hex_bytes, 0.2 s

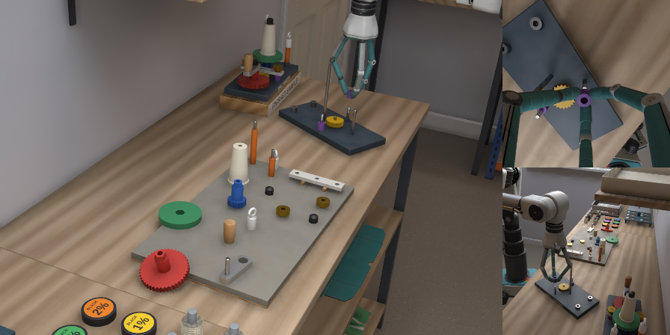R 292 645 1629, 0 100 0, 90 0 -43, 12, tips 0 -14 199, 9 5 199, -11 6 199. Base. Camera 746, 3 47 88, 100 -6 0

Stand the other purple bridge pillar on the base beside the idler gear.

7FE807841800800800FFF800800800800800800800800800800800800
